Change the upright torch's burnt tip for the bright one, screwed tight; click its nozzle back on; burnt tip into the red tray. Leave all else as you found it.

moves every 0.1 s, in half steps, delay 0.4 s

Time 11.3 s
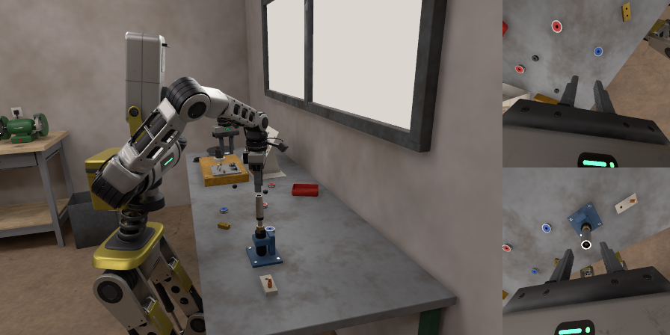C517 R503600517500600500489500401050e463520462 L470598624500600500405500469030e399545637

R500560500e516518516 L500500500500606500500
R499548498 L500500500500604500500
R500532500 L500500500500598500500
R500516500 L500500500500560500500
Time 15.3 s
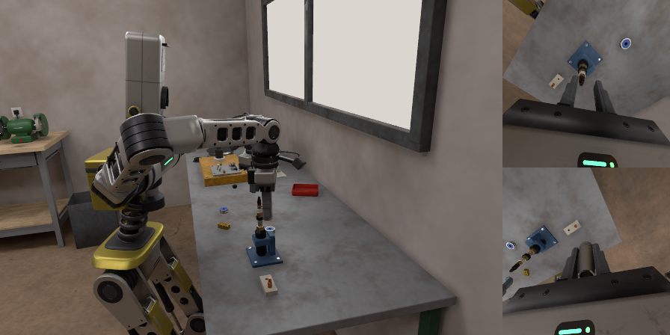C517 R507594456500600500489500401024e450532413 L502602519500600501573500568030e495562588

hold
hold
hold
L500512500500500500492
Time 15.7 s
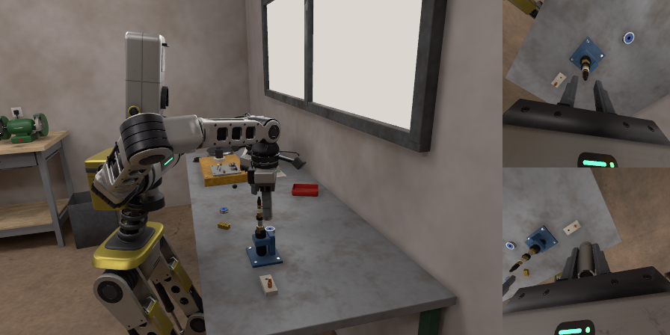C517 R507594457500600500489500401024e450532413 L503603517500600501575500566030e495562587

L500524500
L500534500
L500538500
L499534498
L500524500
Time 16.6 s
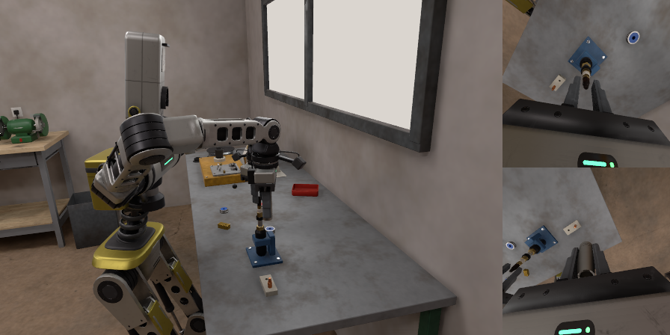C517 R507594457500600500489500401024e450532413 L503612517500600500575500567022e495567588

hold
L500498500500500500500
hold
hold
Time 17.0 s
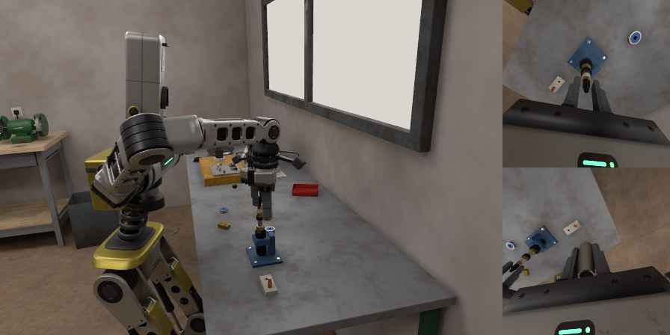C517 R507594457500600500489500401024e450532413 L503613517500600500575500566010e495568588

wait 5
L500496500500498500500
L500496500500494500500
L500496500500488500500
L500496500500478500500e499492503
L500496500500444500500
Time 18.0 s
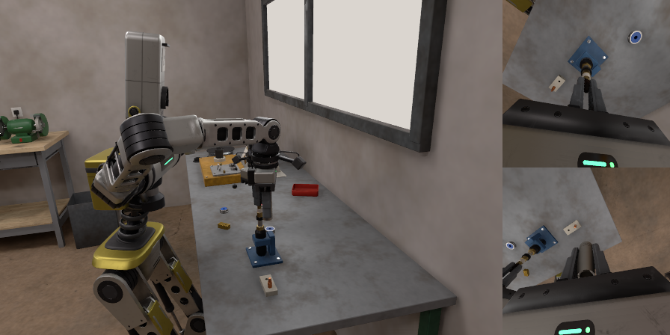C517 R508594457500600500489500401024e450532413 L503613517500600500574500567010e495568588

L500496500500410500500
L500496500500394500500e498488501
L500496500500392500500
L500496500500392500500
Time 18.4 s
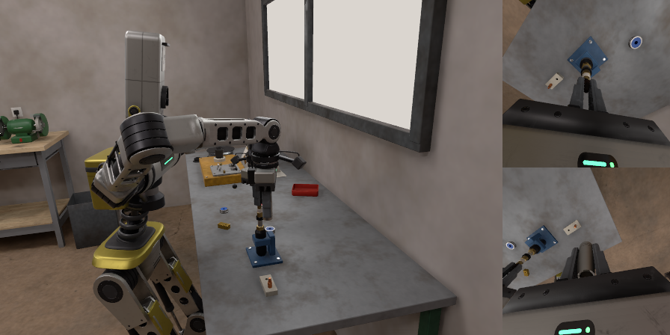C517 R508594457500600500489500401024e451531413 L503613517500600500557500582010e495567588

L500496500500392500500
L500494500500392500500e499486498
L500494500500392500500
L500494500500392500500
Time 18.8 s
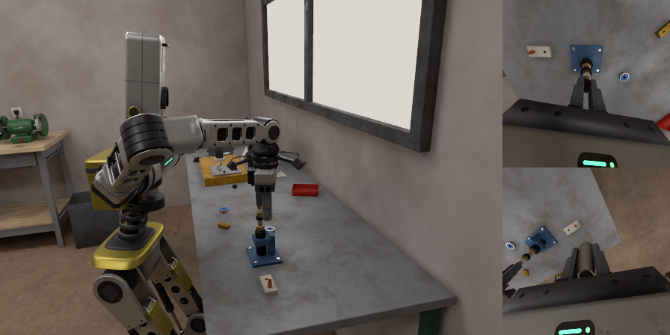C517 R508594457500600500489500401024e450532413 L503613517500600500479500598010e495565588

L500494500500392500500e498486501
L500494500500392500500
L500494500500392500500
L500494500500392500500
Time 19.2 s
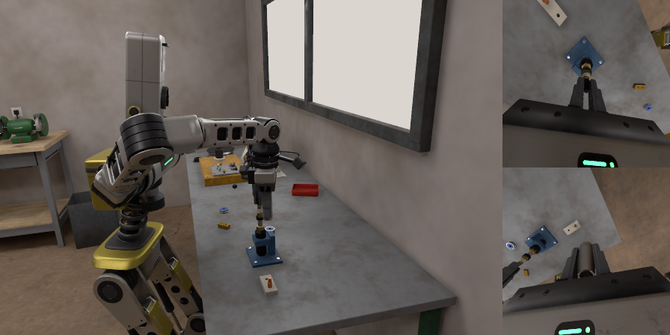C517 R508594457500600500489500401024e450532413 L503613517500600500419500559010e495564588

L500494500500392500500e497484499
L500492500500392500500
L500492500500392500500
L500492500500392500500
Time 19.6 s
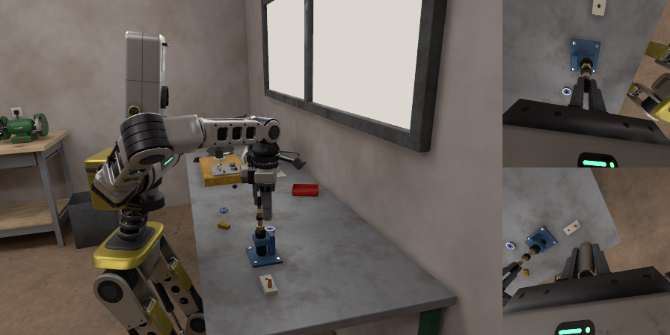C517 R508594457500600500489500401024e450532413 L503613517500600500404500470010e495562588

L500492500500392500500e497482499
L500492500500392500500e496478501
L500492500500392500500e496480501
L500492500500392500500
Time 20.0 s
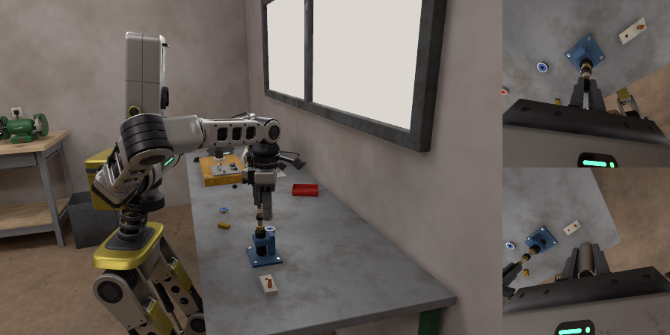C517 R508594457500600500489500401024e450532413 L503613517500600500457500410010e494559588

L500492500500392500500
L500492500500392500500
L500490500500400500500
L500490500500438500500
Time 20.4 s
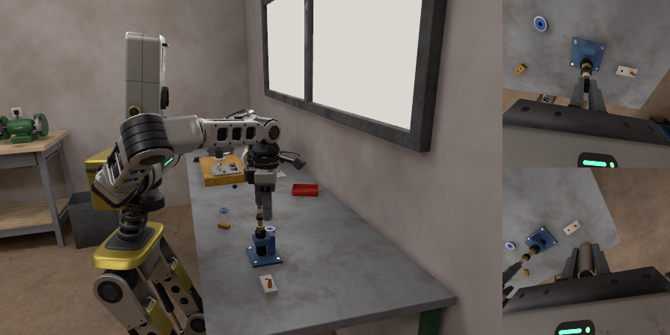C517 R508594457500600500489500401024e450532413 L503613517499600500538500407010e493556588

L500490500500478500500
hold
hold
L500492500500502500510
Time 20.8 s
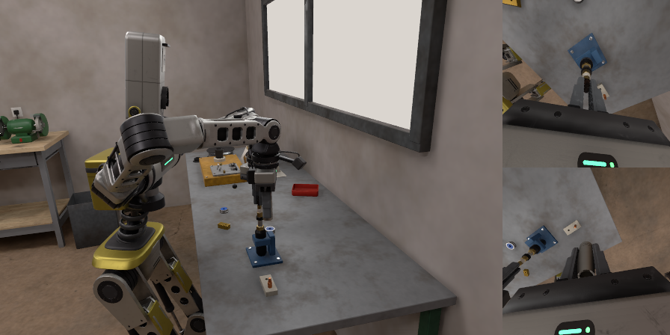C517 R508594457500600500489500401024e450532413 L503613517499600500588500452010e493554588

L500494500500508500500e499494498
L500494500500530500500e499494498
L500494500500554500500
L500494500500580500500
L500496500500600500500
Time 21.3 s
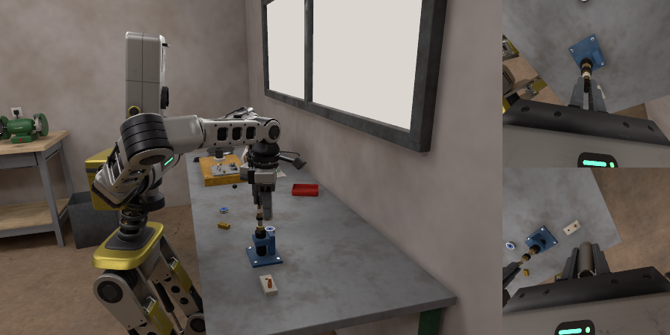C517 R508594457500600500489500401024e450532413 L503613517500600500587500451010e493554588

L498504501500606500500e503512501
L498504501500608500500
L498502501500608500500
L498502501500608500500
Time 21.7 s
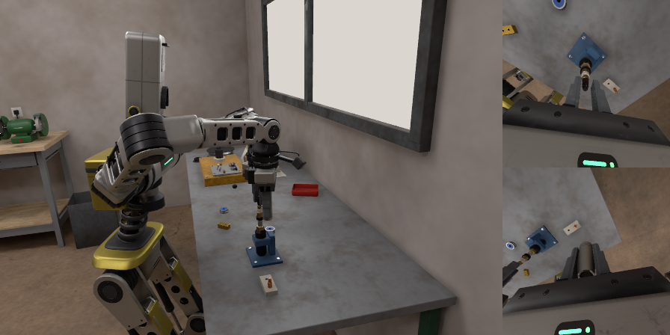C517 R507594457500600500489500401024e450532413 L503612517500600500546500411020e494556588

L500502500502608499500e502508499
L500500500502608499500
L500498500500608500500
L500500500500608500500e502508499
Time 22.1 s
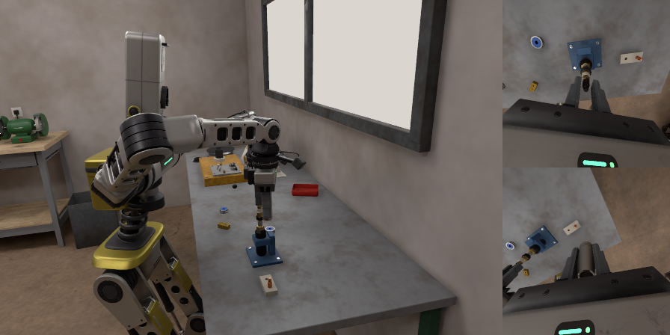C517 R507594457500600500489500401024e450532413 L503612517500600500466499406020e494559589

L500502500500608500500
L500500500500608500500
L500500500500608500500
L500500500502608499500e500502500
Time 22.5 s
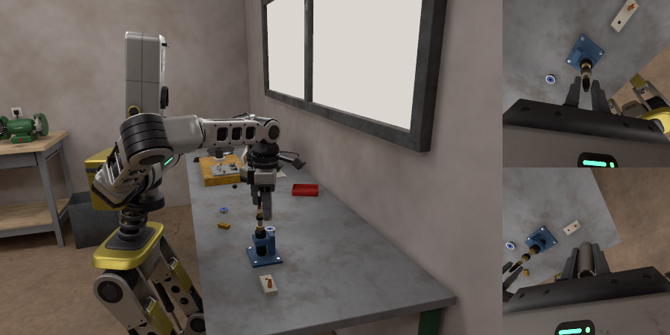C517 R508594457500600500489500401024e450532413 L503612517500600500408500462020e494561588

L500500500502608499500
L500500500500608500500
L500500500500608500500
L501500502500608500500e500502500
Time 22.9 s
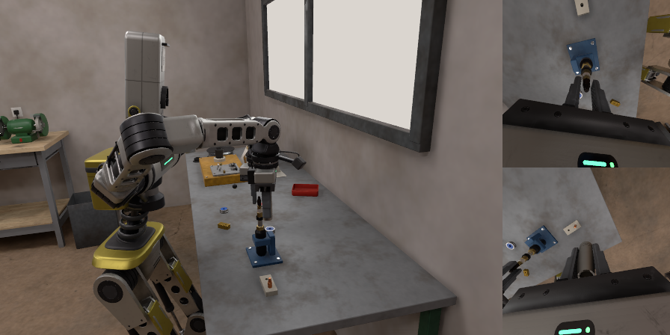C517 R507594457500600500489500401024e450532413 L503612517500600500409500543020e495563588

L500500500500608500500
L500500500500606500500
L500500500500608500500
L500500500500608500500e500502500
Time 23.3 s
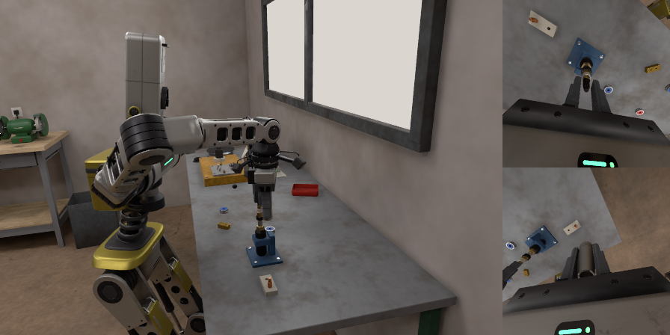C517 R508594457500600500489500401024e450532413 L503612517500600500461500592020e495565588

L500500500500608500500
L500500500500600500500
L500500500500562500500
L500500500500520500480
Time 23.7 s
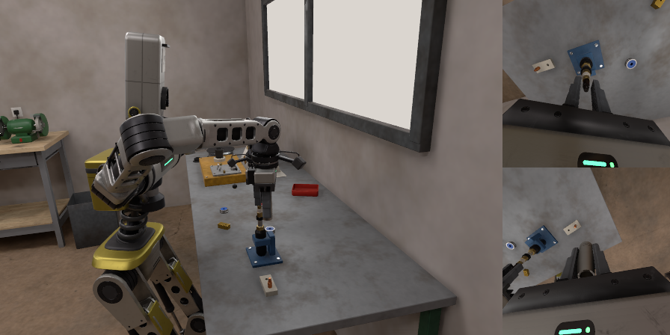C517 R507594457500600500489500401024e450532413 L503612517500600500550500586020e495566588

hold
L500500500500490500500
L500500500500466500500
L500500500500440500500
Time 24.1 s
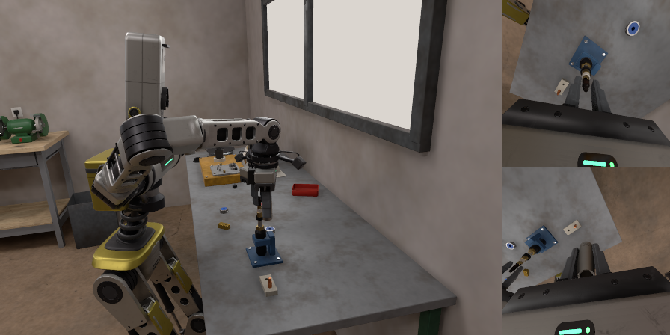C517 R507594457500600500489500401024e450532413 L503612517500600500585500553010e495567588

L500500500500416500500e499492503
L500500500500400500500
L500498500500394500500
L500498500500392500500e498488501
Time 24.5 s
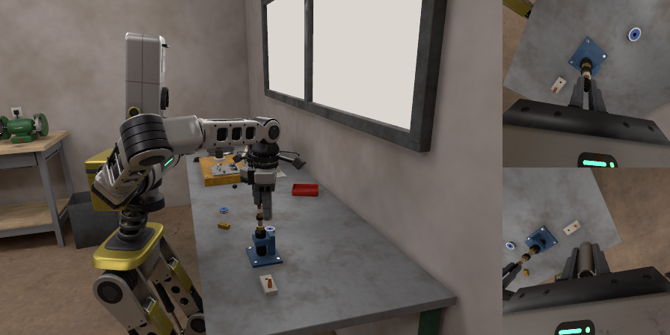C517 R507594457500600500489500401024e450532413 L503612517500600500569500573010e495567588

L500498500500392500500
L500498500500392500500
L500498500500392500500
L500498500500392500500e498488501
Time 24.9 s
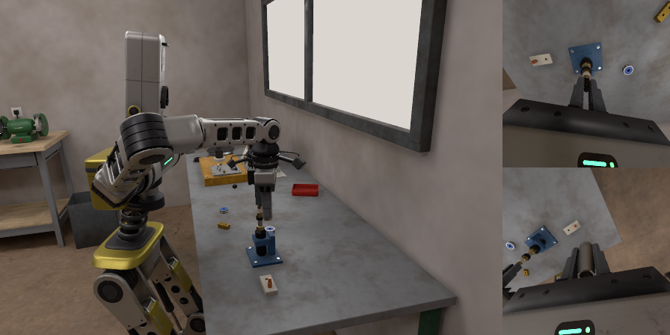C517 R508594457500600500489500401024e450532413 L503612517500600500496500600010e495565588

L500498500500392500500
L500498500500392500500
L500496500500392500500
L500496500500392500500e498488501
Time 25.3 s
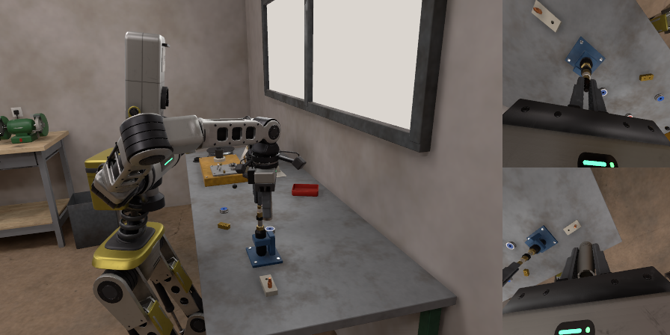C517 R507594457500600500489500401024e450532413 L503612517500600500424500565010e495563588

L500496500500392500500
L500496500500392500500
L500496500500392500500e497484499
L500496500500392500500
